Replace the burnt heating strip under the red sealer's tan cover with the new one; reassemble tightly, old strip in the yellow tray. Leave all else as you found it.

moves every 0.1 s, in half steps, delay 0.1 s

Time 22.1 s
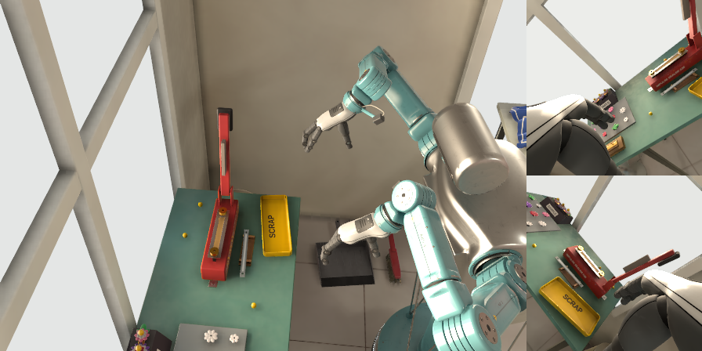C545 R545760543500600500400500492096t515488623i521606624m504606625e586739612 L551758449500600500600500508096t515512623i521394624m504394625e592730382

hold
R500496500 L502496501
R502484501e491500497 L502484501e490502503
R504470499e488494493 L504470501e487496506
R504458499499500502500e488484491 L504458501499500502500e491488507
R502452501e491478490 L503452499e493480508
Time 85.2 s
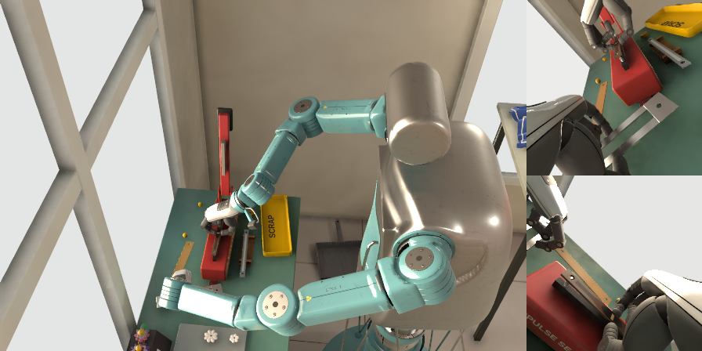C545 R468815510494600501401494510003t518533606i518558608m507544566e533755570 L450828464507600504523502403018t516476606i517431608m506455563e511759412

R500486500500514500500
R501484498500502500500
R501484498500494500500
Re498488506
R499498497500498500500
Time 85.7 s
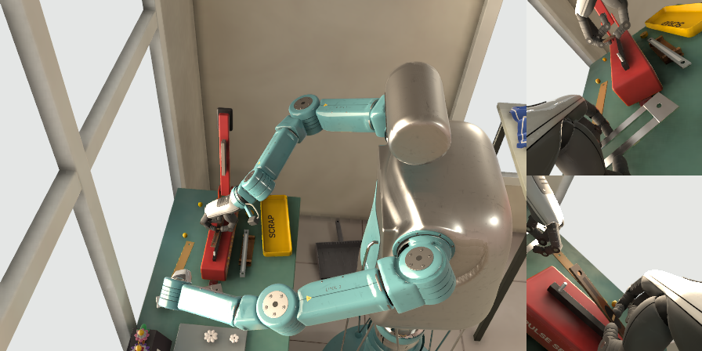C545 R468811511494600501401494511003t517533606i518559608m507544566e532753570 L450828465507600504523502403018t516476606i517431608m506455563e511759412

Lt501494498
R500500500
hold
R501506498
R503512499
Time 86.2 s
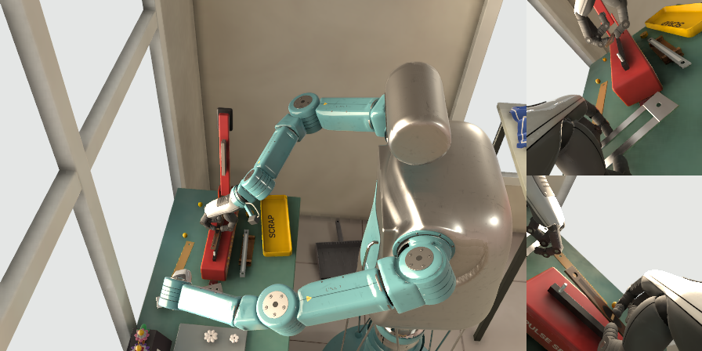C545 R468811510494600501401494511003t518533606i518559608m507544566e532753571 L450828464507600504523502403018t517476606i517431608m506455563e511759412

R503516499
R503516499
R503512499
hold
hold
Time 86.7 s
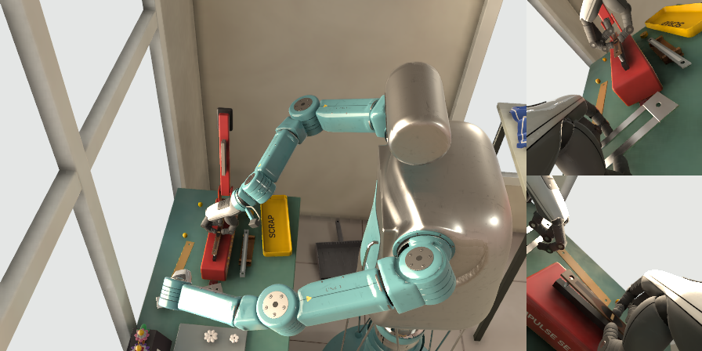C545 R468814510494600501401494511003t518534606i518559608m507544566e532754570 L450828464507600504523502403018t517476606i517431608m506455563e511759412

R500500500
hold
R500498500
R500496500500502500500
hold
R500502500502502501500
R500506500
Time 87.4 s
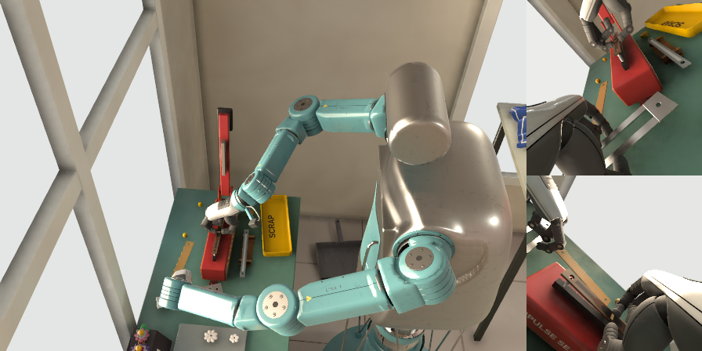C545 R468814510494600501401494511003t518534606i518559608m507544566e532754570 L450828464507600504523502403018t517476606i517431608m506455563e511759412

R500508500504500501500
R500508500
R501508498504500501500
R500508500504500501500
R500506500504500501500
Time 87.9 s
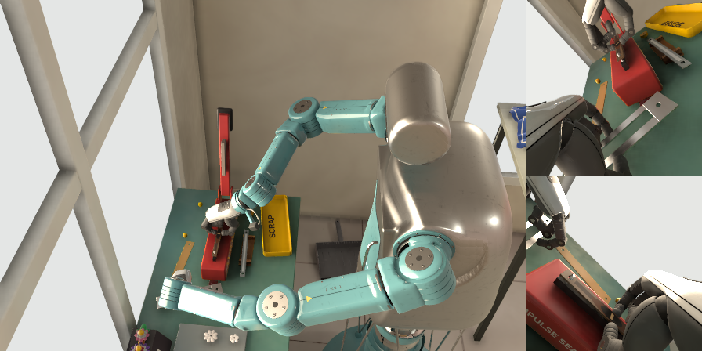C545 R468816510493600503401493512003t518534606i518559608m507544566e532755569 L450828464507600504523502403018t517476606i517431608m506455563e511759412

R502506501
hold
hold
R500500500
hold
R500500500500498500500
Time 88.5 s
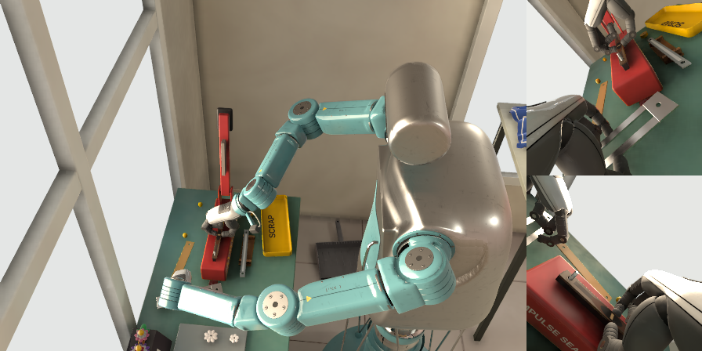C545 R468817510493600505401492511003t518534606i518559608m507544566e532756568 L450828464507600504523502403018t517476606i517431608m506455563e511759412

R500498500500494500500
R500494500500492500500
R500490500500504500500t499501500i501496498
R501488498500516500500
R501488498500504500500
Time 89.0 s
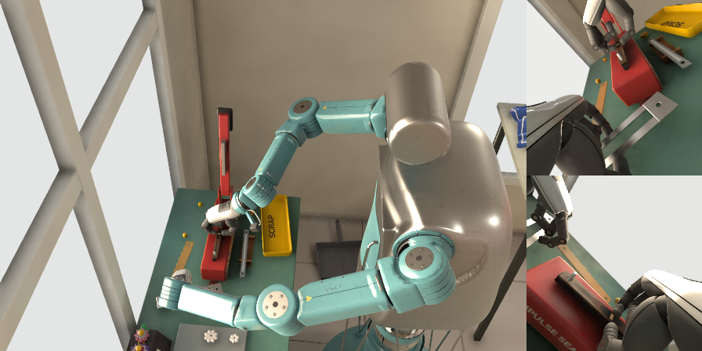C545 R468816511493600505401492512003t517533606i518559608m507544566e532755569 L450828464507600504523502403018t517476606i517431608m506455563e511759412

R500488500500488500500
R502486501500496500500e498486506
R502486501500512500500e492492493
R501484498500508500500e493494495
R500484500500496500500e498492506
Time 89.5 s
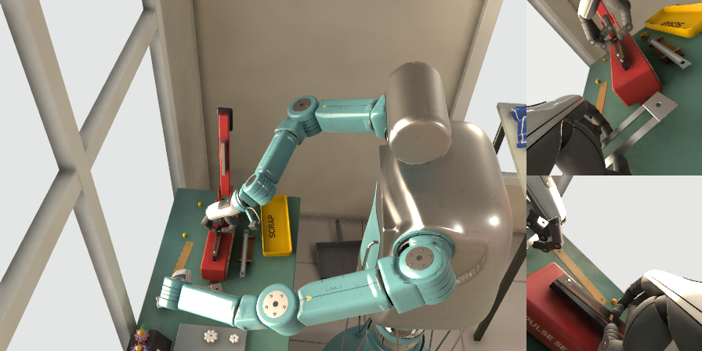C545 R469812510493600505401493514003t517533607i519558608m507544566e531754569 L450828464507600504523502403018t517476606i517431608m506455563e511759412

hold
R500496500
hold
hold
hold
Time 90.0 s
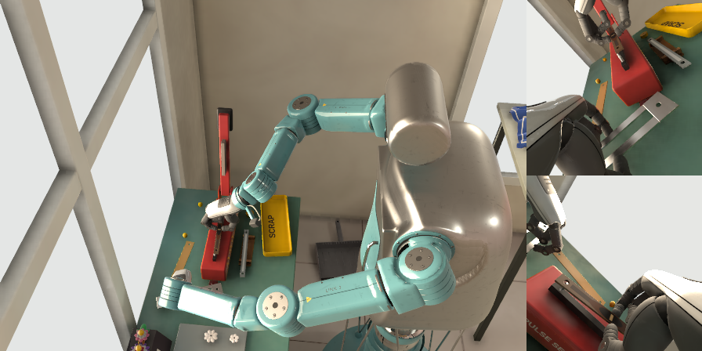C545 R468811510493600505401492512003t517533607i519558608m507544566e531753569 L450828464507600504523502403018t517476606i517431608m506455563e511759412

R512496507499498502500
R531492515499496504500
R556492527499494504500
R574496535499492504500
R587500542498490506500e558496568
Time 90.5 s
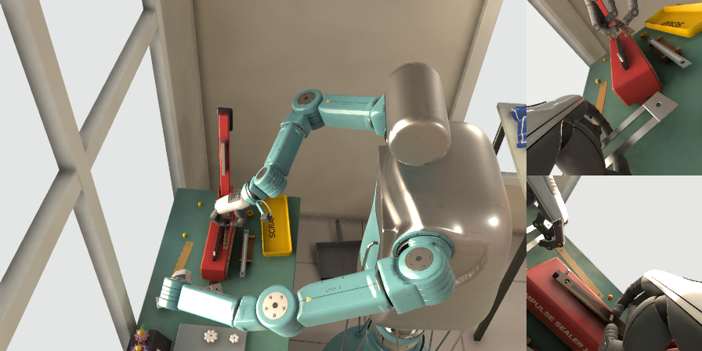C545 R474809513491599504401490509003t517533607i519558608m507544566e535753575 L450828464507600504523502403018t517476606i517431608m506455563e511759412

R591506543498490506500e565496568
R589518541498490506500e569500561
R586532540498490506500e574506554
R576546536498490506500e572510543
R568554531499492504500e563514531
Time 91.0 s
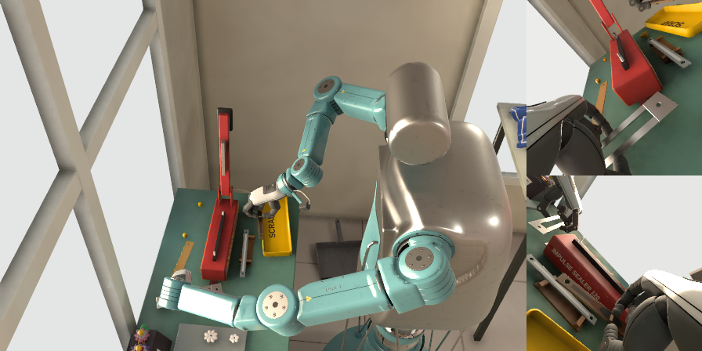C545 R499814525484599501401484499003t517533607i519558608m507544566e552753591 L450828464507600504523502403018t517476606i517431608m506455563e511759412

R546550521499494504500e546512521
R526538511497496501500
R511522506
R504508501500498500500 Lt499494498i502509497
R500502500t501502499
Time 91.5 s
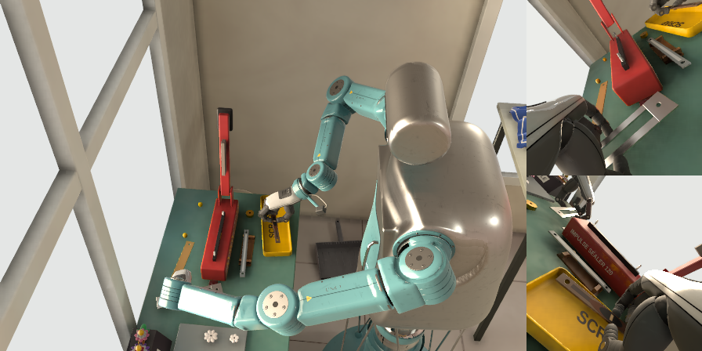C545 R507823529482598499402482496003t517533607i519558608m507544566e563755596 L450828464507600504523502403018t517476606i517431608m506455563e511759412

hold
hold
R500510500
R501522498
R501530498
